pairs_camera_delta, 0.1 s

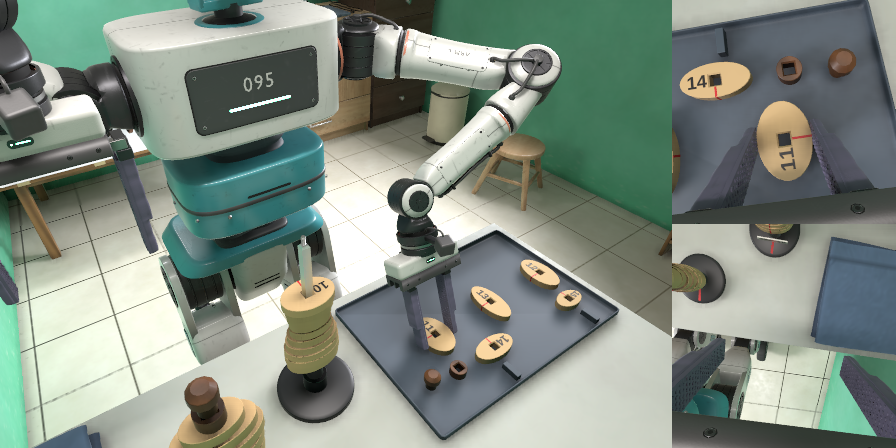R -271 41 478, 2 80 60, -84 34 -42, 128. L 182 199 812, 23 93 27, -85 33 -41, 57. Base. Camera 672, -2 -80 -60

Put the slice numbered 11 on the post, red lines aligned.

R: position x=+0 y=+0 z=+0 | L: position x=+0 y=-2 z=-1 rotation rx=-0.1 ry=+0.0 rz=+0.0 grip=-10 | base forward=+0 left=+0 turn_left=+0.0
